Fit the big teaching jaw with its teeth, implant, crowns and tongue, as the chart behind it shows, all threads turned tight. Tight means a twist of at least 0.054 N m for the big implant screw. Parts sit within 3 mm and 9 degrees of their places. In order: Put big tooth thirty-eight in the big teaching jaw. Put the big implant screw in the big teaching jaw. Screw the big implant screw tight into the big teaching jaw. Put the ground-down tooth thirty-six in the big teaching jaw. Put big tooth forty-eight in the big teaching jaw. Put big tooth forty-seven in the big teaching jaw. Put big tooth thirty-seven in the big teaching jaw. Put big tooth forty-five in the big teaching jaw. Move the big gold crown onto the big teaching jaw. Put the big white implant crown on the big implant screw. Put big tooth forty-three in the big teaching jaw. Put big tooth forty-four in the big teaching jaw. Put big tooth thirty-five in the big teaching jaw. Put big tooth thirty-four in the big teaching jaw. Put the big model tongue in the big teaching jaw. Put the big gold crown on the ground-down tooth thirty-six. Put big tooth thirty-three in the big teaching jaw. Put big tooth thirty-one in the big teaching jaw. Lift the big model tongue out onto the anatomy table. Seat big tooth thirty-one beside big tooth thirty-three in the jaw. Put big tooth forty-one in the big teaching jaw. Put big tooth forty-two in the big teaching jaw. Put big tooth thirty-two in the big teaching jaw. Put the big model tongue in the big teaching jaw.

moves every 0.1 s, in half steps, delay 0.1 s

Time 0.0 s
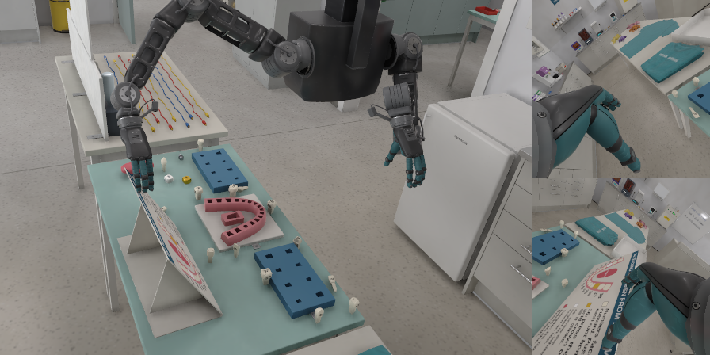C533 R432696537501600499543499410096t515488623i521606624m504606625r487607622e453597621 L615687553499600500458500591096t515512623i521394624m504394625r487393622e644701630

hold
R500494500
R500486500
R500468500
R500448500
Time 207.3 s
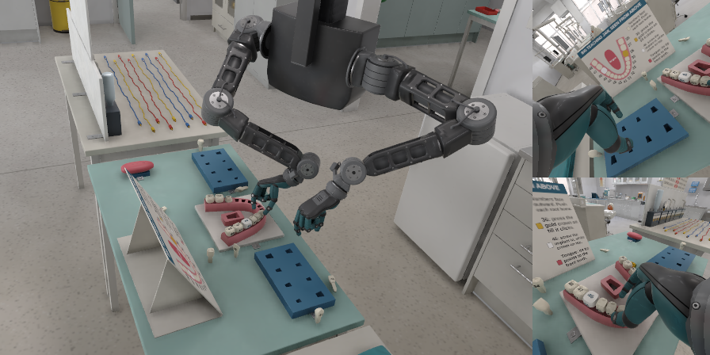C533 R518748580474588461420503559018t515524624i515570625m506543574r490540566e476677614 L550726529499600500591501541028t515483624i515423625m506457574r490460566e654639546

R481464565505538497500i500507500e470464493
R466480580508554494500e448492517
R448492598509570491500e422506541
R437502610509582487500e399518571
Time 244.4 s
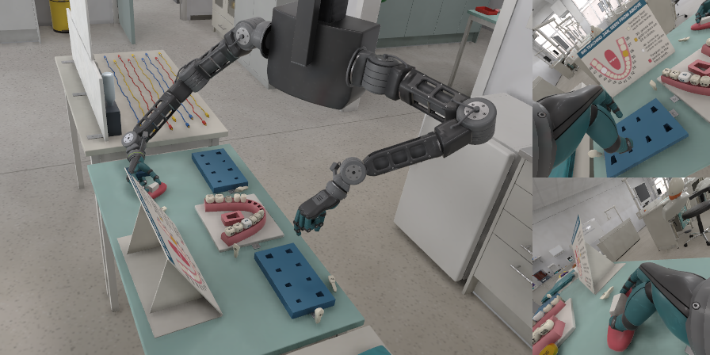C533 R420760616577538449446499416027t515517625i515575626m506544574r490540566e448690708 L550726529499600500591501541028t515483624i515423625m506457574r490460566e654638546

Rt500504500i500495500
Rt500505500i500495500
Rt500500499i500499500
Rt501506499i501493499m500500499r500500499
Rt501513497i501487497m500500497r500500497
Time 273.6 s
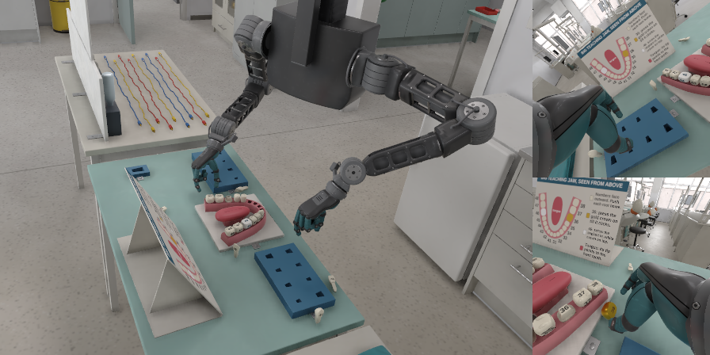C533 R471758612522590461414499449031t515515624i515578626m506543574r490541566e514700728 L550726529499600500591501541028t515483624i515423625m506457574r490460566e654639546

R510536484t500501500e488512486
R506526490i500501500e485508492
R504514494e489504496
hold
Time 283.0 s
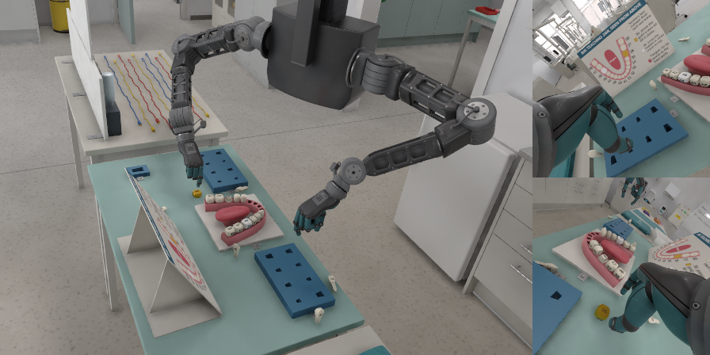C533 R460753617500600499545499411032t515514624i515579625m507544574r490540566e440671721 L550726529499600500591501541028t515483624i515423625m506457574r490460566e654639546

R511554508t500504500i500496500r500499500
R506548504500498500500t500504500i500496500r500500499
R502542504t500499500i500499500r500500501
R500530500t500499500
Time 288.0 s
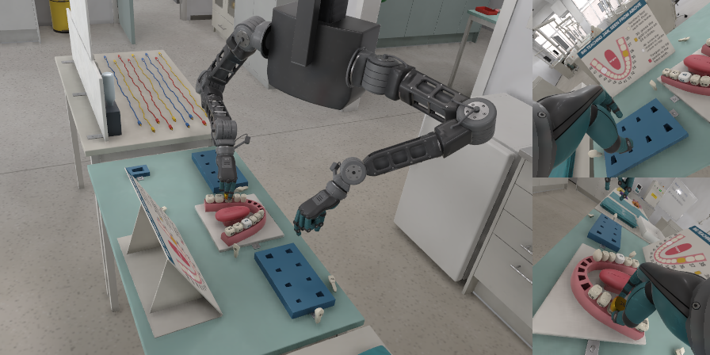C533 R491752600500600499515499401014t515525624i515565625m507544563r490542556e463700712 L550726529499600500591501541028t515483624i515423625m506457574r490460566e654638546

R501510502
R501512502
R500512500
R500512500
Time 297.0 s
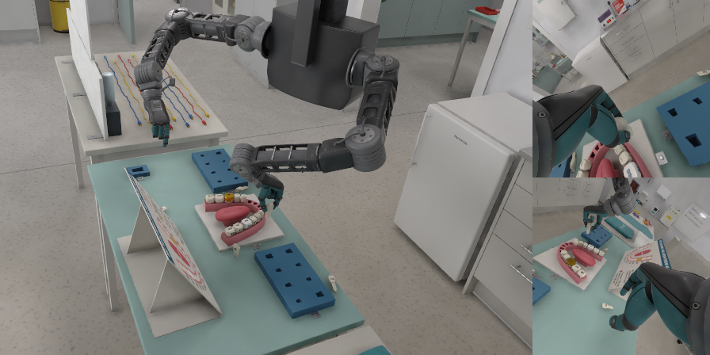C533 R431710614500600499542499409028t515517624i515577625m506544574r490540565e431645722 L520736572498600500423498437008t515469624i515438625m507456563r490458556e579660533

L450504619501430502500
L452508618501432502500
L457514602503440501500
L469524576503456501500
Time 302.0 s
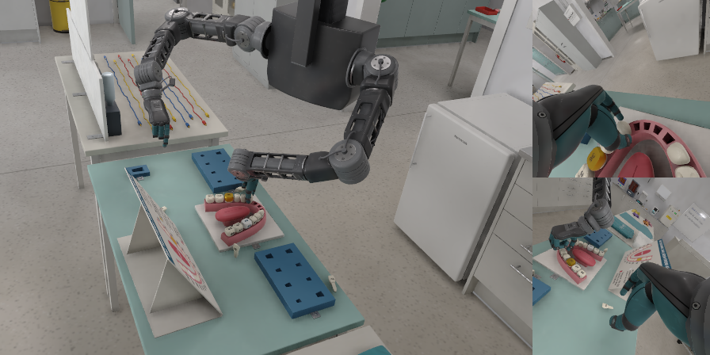C533 R431710614500600499542499409028t515517624i515577625m506544574r490540565e431645722 L509751602498600501473500404019t515476624i515430626m507456571r490460565e574675541

L536452455498518496500m499500502
L557472431497528495500m500500502
L574492411496538493500
L586506399495544491500
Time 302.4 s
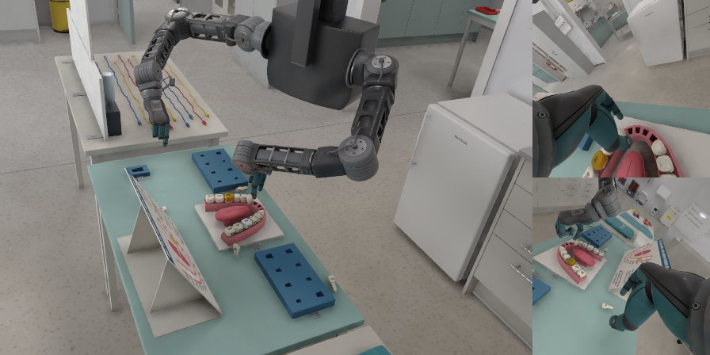C533 R431710614500600499542499409028t515517624i515577625m506544574r490540565e431645722 L518741591500600499457499410024t515480624i515427626m506456574r490460566e582666535

L588512395495546491500
L588512395494546492500
L586512400494544492500
L585512401494544492500
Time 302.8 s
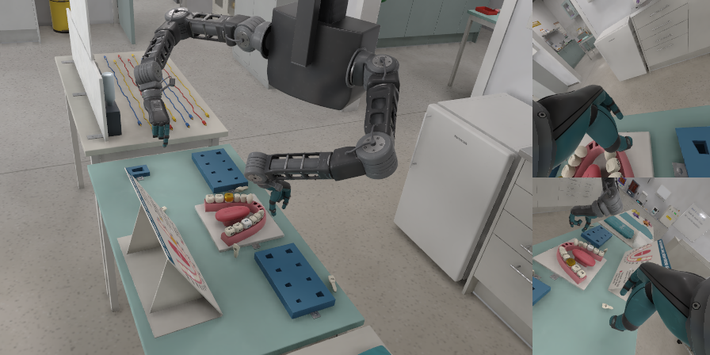C533 R431710614500600499542499409028t515517624i515577625m506544574r490540565e431645722 L536744569504600494430498428024t515480624i515427626m506456574r490460566e593660530

L587512398492544493500
L590512394491546496500
L592512393491546496500
L587512398491544496500e555466494
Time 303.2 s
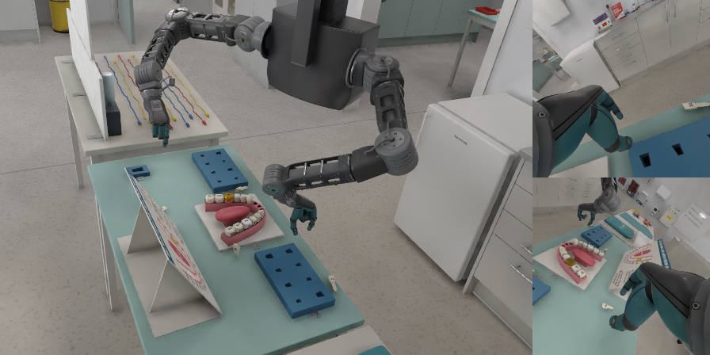C533 R431710614500600499542499409028t515517624i515577625m506544574r490540565e431645722 L553746550504599488413498451024t515480624i515427626m506456574r490460566e602656529

L579510408491542496500
L565508425494534496500
L545506448496524497500
L525504470496514497500
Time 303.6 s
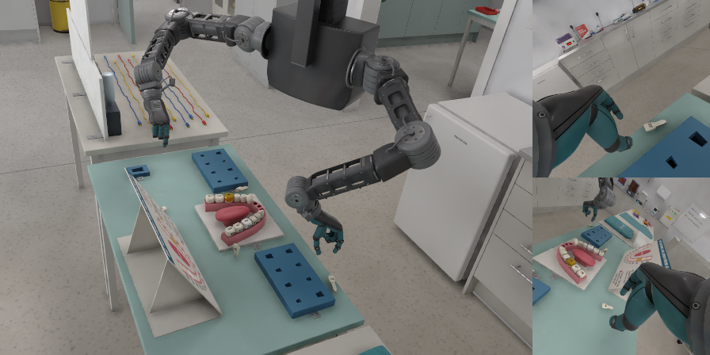C533 R431710614500600499542499409028t515517624i515577625m506544574r490540565e431645722 L569748530502598482402498478024t515480624i515427626m506456574r490460566e614650528

L510502488
hold
hold
L500508496
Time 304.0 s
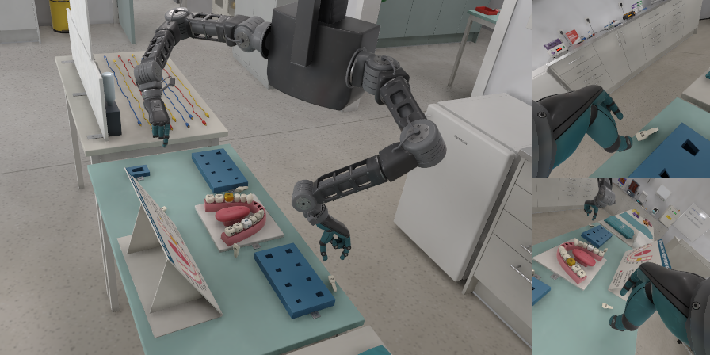C533 R431710614500600499542499409028t515517624i515577625m506544574r490540565e431645722 L572748526502598480401499484024t515480624i515427626m506456574r490460566e616649529

L500518491498500501500
L502530486
L504540480t500499500i500502500
L503548476t500494500i500506499m500500499r500500499
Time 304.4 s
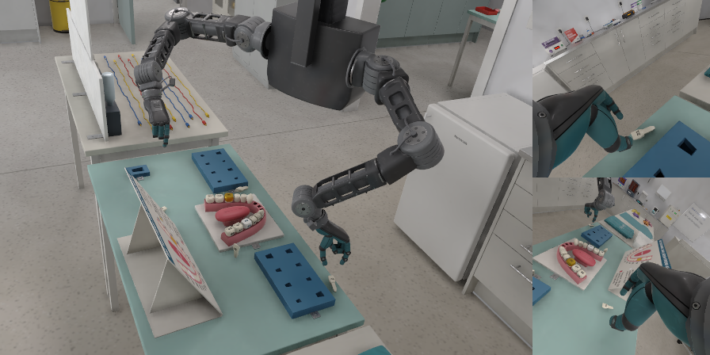C533 R431710614500600499542499409028t515517624i515577625m506544574r490540565e431645722 L573754523502598480401499484024t515480624i515427626m506456574r490460566e614652529

L503552479t500499500i500501500m500500501r500500501
L502546486t499500500m500500501
L502538490t500501500r500500501
L501526493
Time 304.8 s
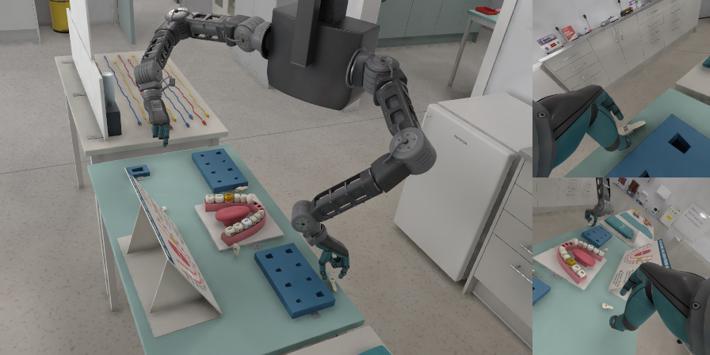C533 R431710614500600499542499409028t515517624i515577625m506544574r490540565e431645722 L573763520502598480401499484021t515478624i515428626m507456575r490460567e611656529

L500516496
hold
L500502500
Lt500496500i500506500
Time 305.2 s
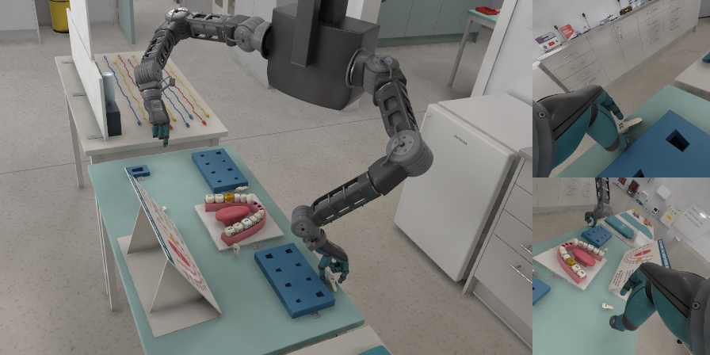C533 R431710614500600499542499409028t515517624i515577625m506544574r490540565e431645722 L573766519502598480401498484021t515478624i515428626m507456575r490460567e610658530

hold
Lt500496500i500506500
Lt500496500i500506500
Li500506500
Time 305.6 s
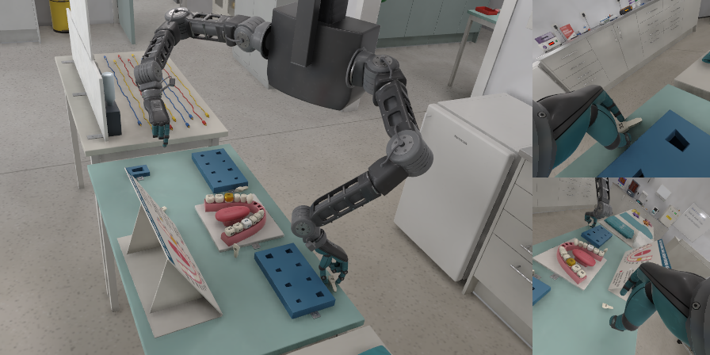C533 R431710614500600499542499409028t515517624i515577625m506544574r490540565e431645722 L573766519502598480401498484013t515473624i516435626m507456575r490460567e610658530

Lt499497500i500506499
Lt499496500i500506500
Lt500496500i501505500
Lt500499500i500501500
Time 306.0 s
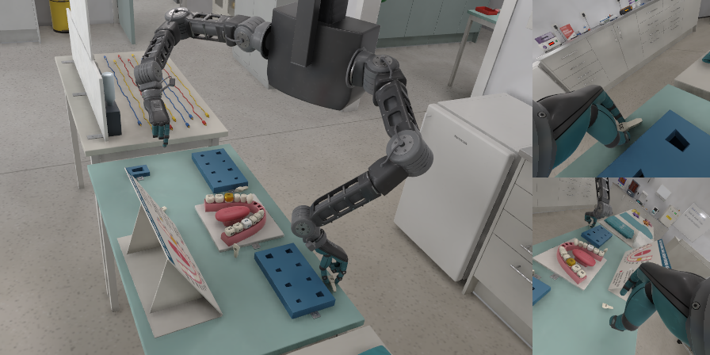C533 R431710614500600499542499409028t515517624i515577625m506544574r490540565e431645722 L573766519502598480401498484007t515470624i516441626m507456575r490460567e610658530

Lt501496499i501505498m500500499r500500498
Lt501491497i501509496m500500497r500500497
Lt501489497i502511496r500500497
Lm500500497r500500497
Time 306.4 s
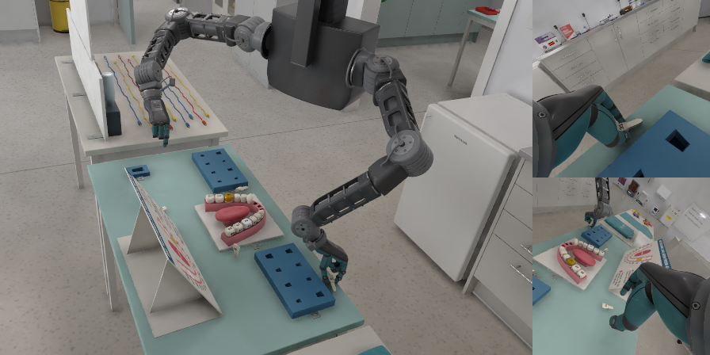C533 R431710614500600499542499409028t515517624i515577625m506544574r490540565e431645722 L573766519502598480401498484006t515469624i516442625m507456573r490460564e610658530

Lt501489497i502511496m500500497r500500497
Lm500500497r500500497
Lm500500497r500500497
hold
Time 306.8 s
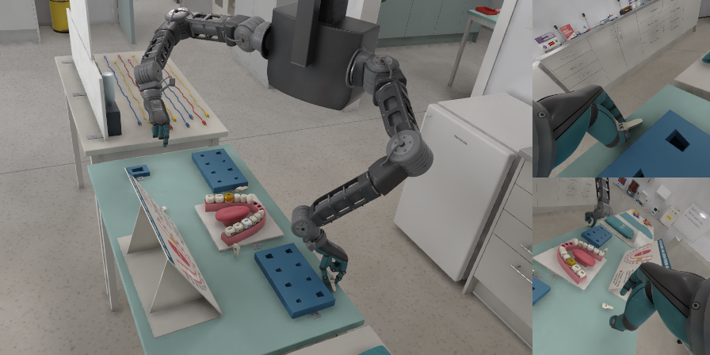C533 R431710614500600499542499409028t515517624i515577625m506544574r490540565e431645722 L573766519502598480401498484005t515469624i516442625m507456569r490460561e610658530

L500498500m500500497r500499497
L500488500
L500472500m500500497r500499498
L500448500
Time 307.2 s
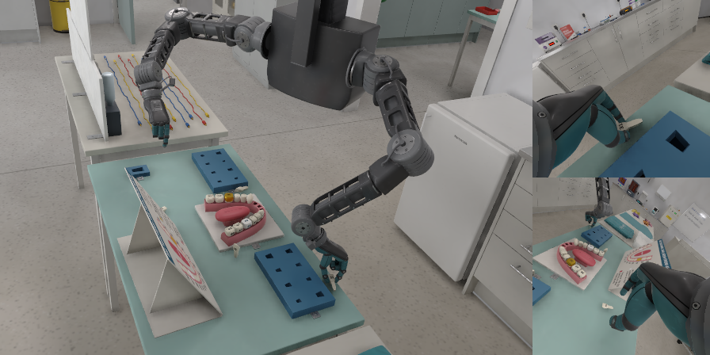C533 R431710614500600499542499409028t515517624i515577625m506544574r490540565e431645722 L573764519502598480401498484005t515469624i516442625m507456566r490459557e611657529

L500424500500498500500m500500497r500499499
L498408501501496502500e531452495
L494406505505494502500e532450497
L485420519513484503500
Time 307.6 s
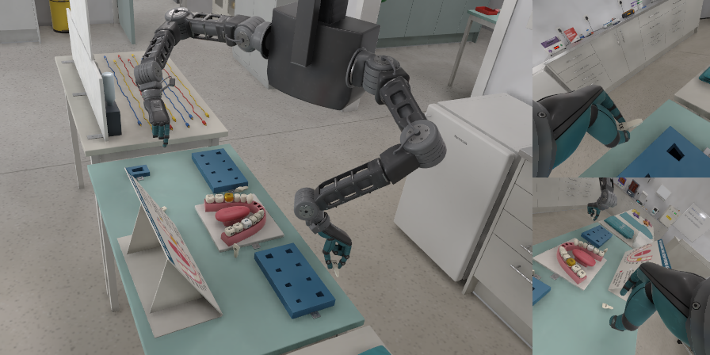C533 R431710614500600499542499409028t515517624i515577625m506544574r490540565e431645722 L573748520501598480402497483005t515469624i516442625m507456563r490458556e616650529

L472442534521472505500
L458468555530456510500
L447486572539442516500
L440498582543434523500
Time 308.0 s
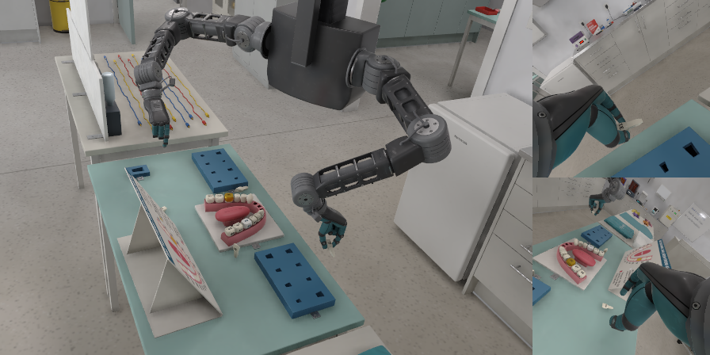C533 R431710614500600499542499409028t515517624i515577625m506544574r490540565e431645722 L566737529498600497409497459005t515469624i516442625m507456563r490458556e619645529

L439502587542430530500
L440504591539428537500
L442506594534430541500e564518524
L441506597528430546500e573514530
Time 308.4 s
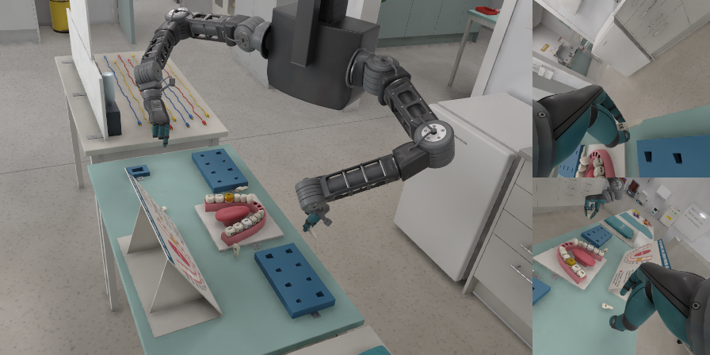C533 R431710614500600499542499409028t515517624i515577625m506544574r490540565e431645722 L552737548471594519441498419005t515469624i516442625m507456563r490458556e625650531

L440506598523428549500e577516537
L440506599515428553500e575520543
L440506599508430552500e563522540
L448506589501440547500t502489497i501510497m500499500r500499499
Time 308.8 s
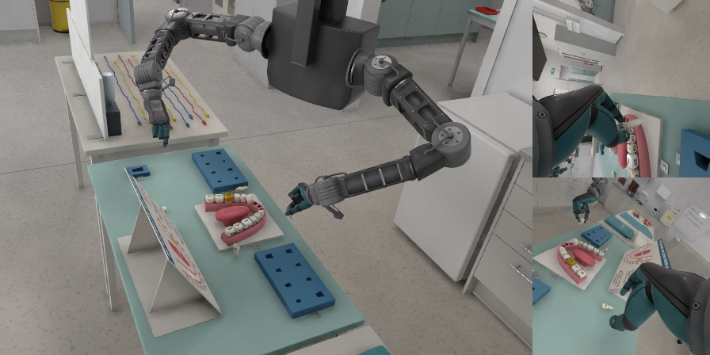C533 R431710614500600499542499409028t515517624i515577625m506544574r490540565e431645722 L536737571430572502495499400005t515469624i516442625m507456563r490458556e642655540

L456504576496448540500
L459504570494454537500
L462506566491456531500
L463508564489458528500
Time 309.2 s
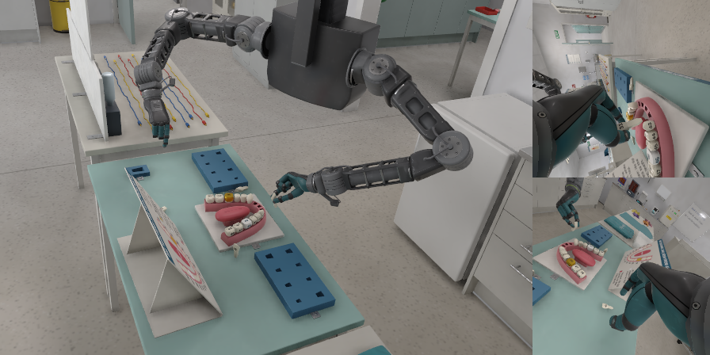C533 R431710614500600499542499409028t515517624i515577625m506544574r490540565e431645722 L527737582419554477526499404006t515469624i516442625m507455563r490457555e645662544

L462508562488460529500e490594552
L464518561487464527500e483600560
L465526556488466524500
L479536538492476515500
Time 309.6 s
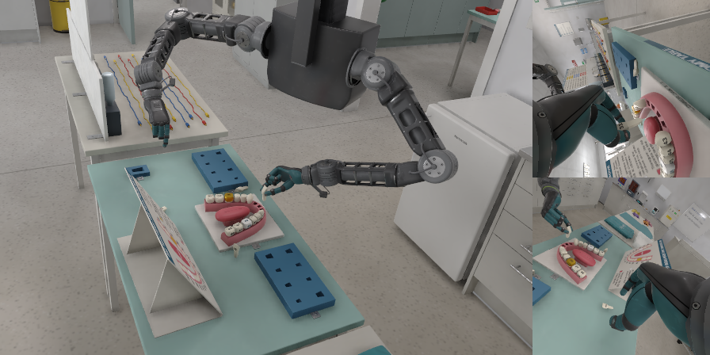C533 R431710614500600499542499409028t515517624i515577625m506544574r490540565e431645722 L519740594422534448555499417006t516469624i516442625m507455563r490457555e641685557

L492538520495488507500
L500532504
L501522502
L499512503
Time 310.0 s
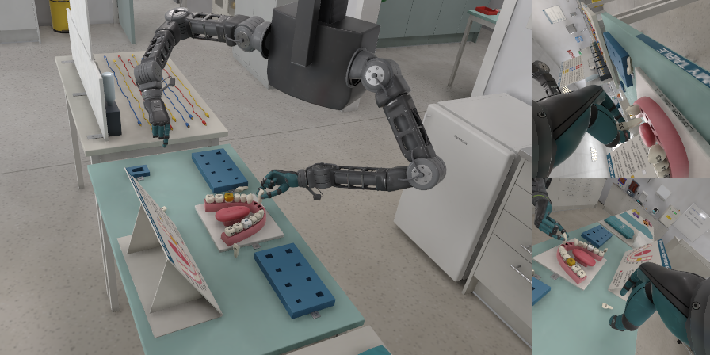C533 R431710614500600499542499409028t515517624i515577625m506544574r490540565e431645722 L518746596424530443560499420006t516469624i516442625m507455563r490457555e639691562

hold
hold
hold
L501502497
L500504496
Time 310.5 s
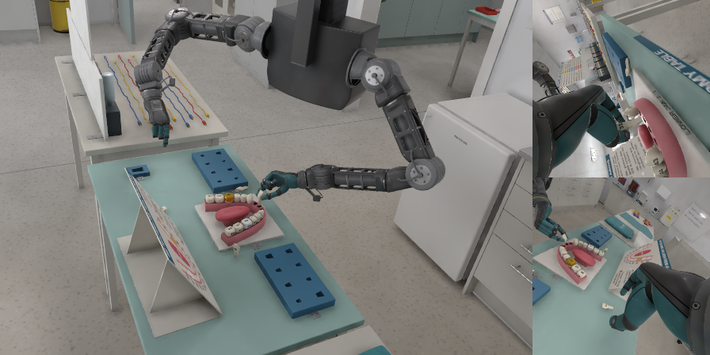C533 R431710614500600499542499409028t515517624i515577625m506544574r490540565e431645722 L518747596424530443560499420006t516469624i516442625m507455563r490457555e639691562

L498508496
L499510498
L500510500
L501510502
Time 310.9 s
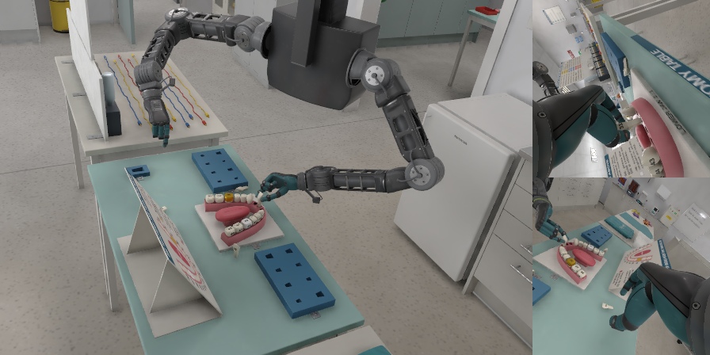C533 R431710614500600499542499409028t515517624i515577625m506544574r490540565e431645722 L517749596424530443560499420006t516469624i516442625m507455563r490457555e638692562

L500510500
L500510500
L500510500
L500510500
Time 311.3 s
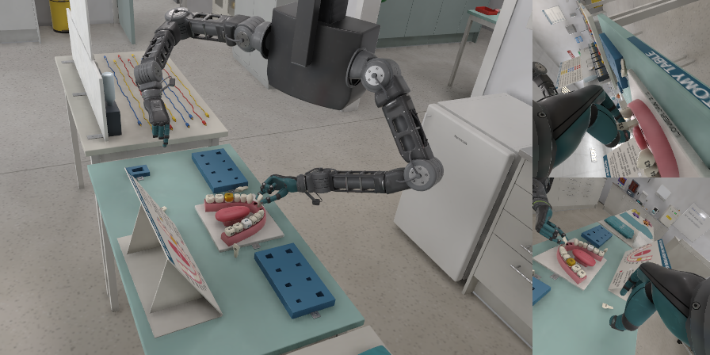C533 R431710614500600499542499409028t515517624i515577625m506544574r490540565e431645722 L517751596424530443560499420006t516469624i516442625m507455563r490457555e638692563

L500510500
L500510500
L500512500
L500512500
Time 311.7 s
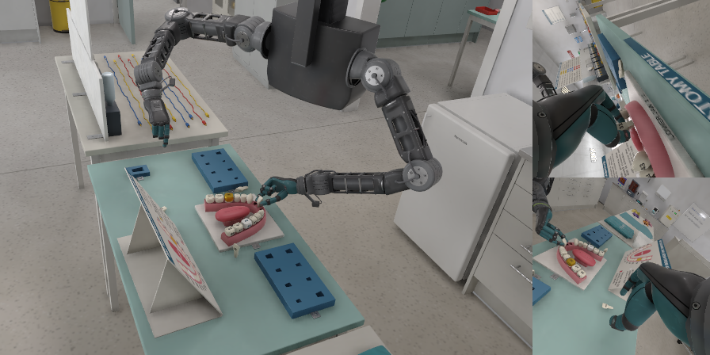C533 R431710614500600499542499409028t515517624i515577625m506544574r490540565e431645722 L517753596424530443560499420006t516469624i516442625m507455563r490457555e637693563

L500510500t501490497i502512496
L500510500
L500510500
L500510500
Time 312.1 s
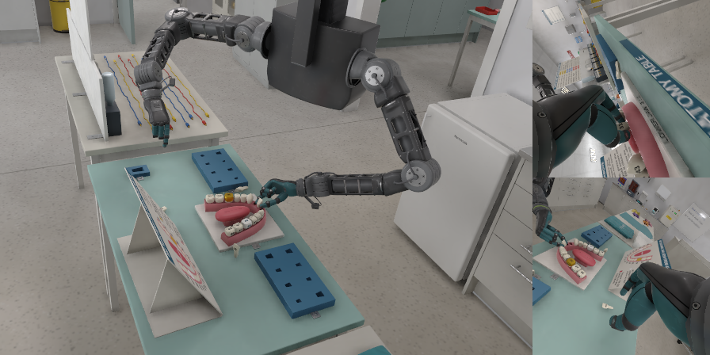C533 R431710614500600499542499409028t515517624i515577625m506544574r490540565e431645722 L517755596424530443560499420006t516469624i516442625m507455563r490457555e636694563

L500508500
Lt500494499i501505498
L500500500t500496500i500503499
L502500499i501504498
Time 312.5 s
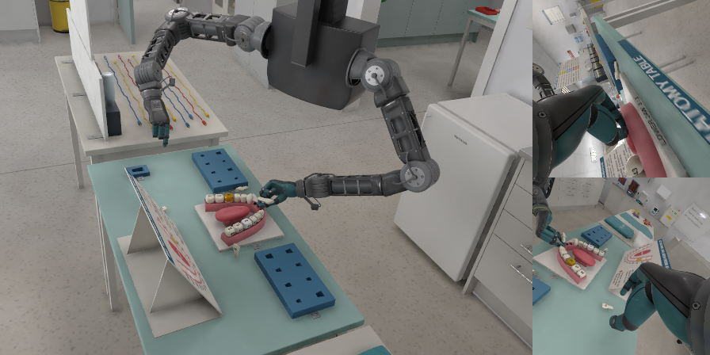C533 R431710614500600499542499409028t515517624i515577625m506544574r490540565e431645722 L517756596424530443560499420000t516462622i517449623m507455563r490457555e636694564

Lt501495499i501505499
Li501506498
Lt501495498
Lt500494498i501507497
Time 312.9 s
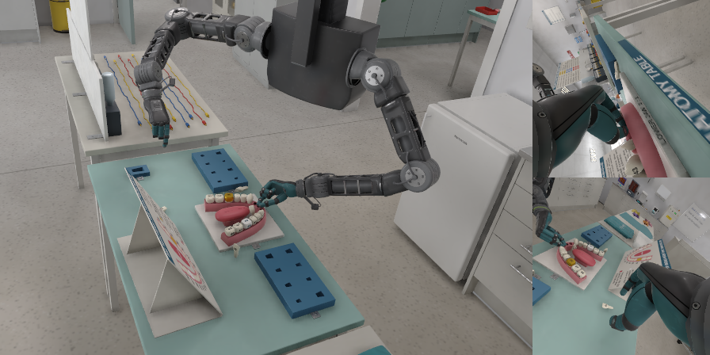C533 R431710614500600499542499409028t515517624i515577625m506544574r490540565e431645722 L517756596424530443560499420000t516461623i517449624m507455563r490457555e636694564

Li501507498
hold
Lt500500502i500499502m499502511r500503511
Lt500508502i499495502
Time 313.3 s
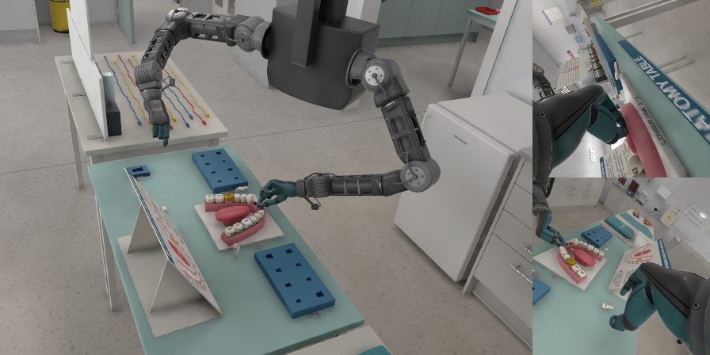C533 R431710614500600499542499409028t515517624i515577625m506544574r490540565e431645722 L517756596424530443560499420000t515461623i517449625m507456565r490458558e636694564

Lt500519501i498477500
Lt500521500i498472499
Li499470497
L498500501501500502500t500507500i500480496
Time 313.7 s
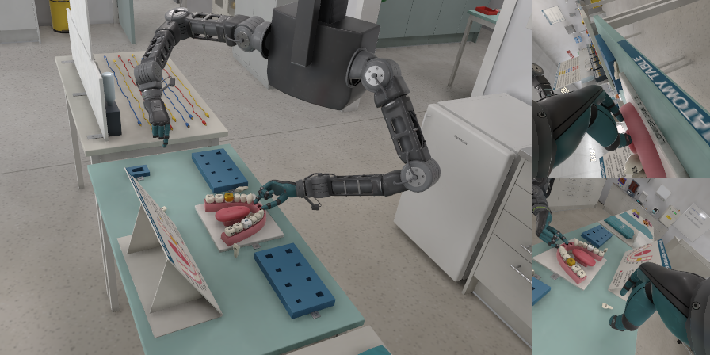C533 R431710614500600499542499409028t515517624i515577625m506544574r490540565e431645722 L517756596424530443560499420026t515481624i515425625m506457574r490460566e636694564

hold
hold
Li500493501
L496498502i500494502
L496490502t501497500i500500503
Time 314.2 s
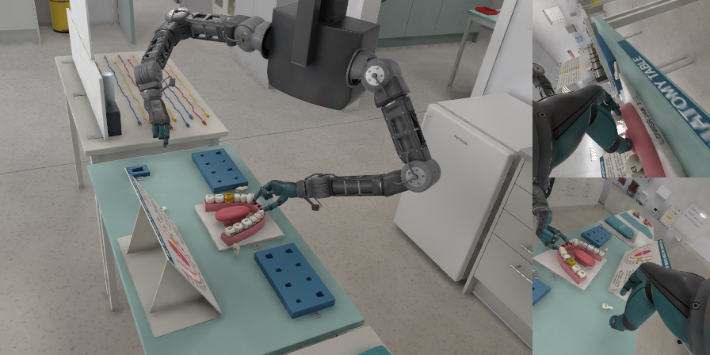C533 R431710614500600499542499409028t515517624i515577625m506544574r490540565e431645722 L518756596424530443560499420030t514483624i515420622m506457574r490460566e636694563

L495478503t501492499i500507502m500500498r500500498
L494454501500500500500t501488498i500511500m501500497r500500497
L496436500t500503500i499500501m500500501r500500501
L500432500r500500502
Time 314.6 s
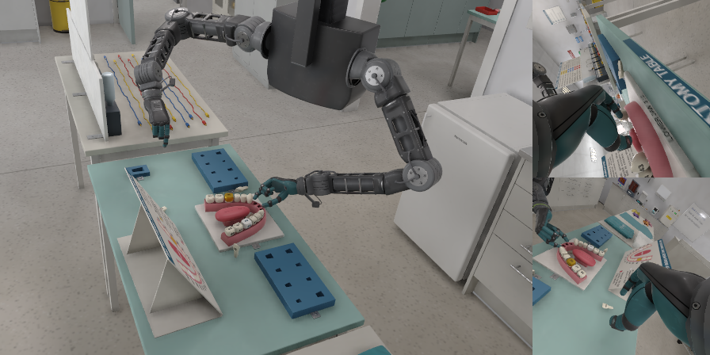C533 R431710614500600499542499409028t515517624i515577625m506544574r490540565e431645722 L517751596424530443560499420020t515476624i516427624m506457572r490460565e638693563

L502436499
L500450500
L500468500
L500484500
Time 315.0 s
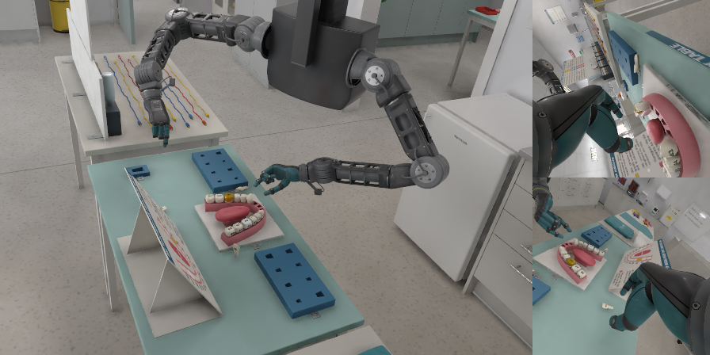C533 R431710614500600499542499409028t515517624i515577625m506544574r490540565e431645722 L518739596424531443559499420028t515483624i515424625m506457574r490460566e641689561

L500494500
hold
hold
R512506492t500489500i500511500 L504498487504496496500
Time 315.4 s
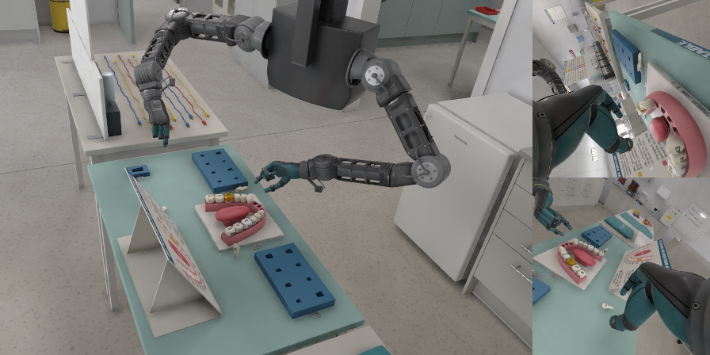C533 R431710614500600499542499409028t515517624i515577625m506544574r490540565e431645722 L518736596424530443559499420028t515483624i515423625m506457574r490460566e642688561

R527516482t500484500i500516500 L513492469512488487500
R548528467i500513500 L527484437522478478500e512454467
R562536455 L535480413531470469500
R575544444 L540478397538466465500
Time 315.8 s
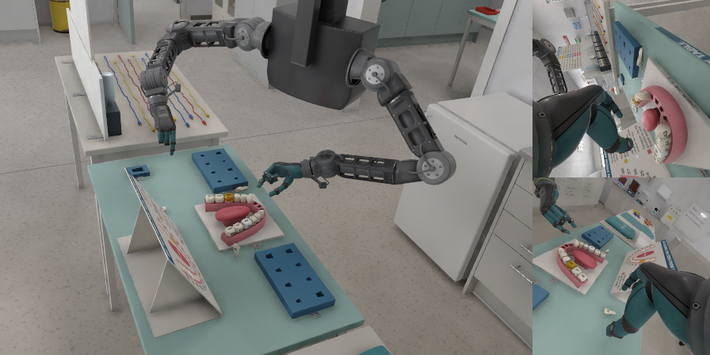C533 R438715610500600499542499409050t515502624i515592625m506544574r490540565e432655721 L522735587435546440568501427028t515483624i515423625m506457574r490460566e644683557

R584548440 L542478396543464465500
R585548442 L541478399545464469500
R579546444 L539480404545466473500
R574544447 L538482407544468476500
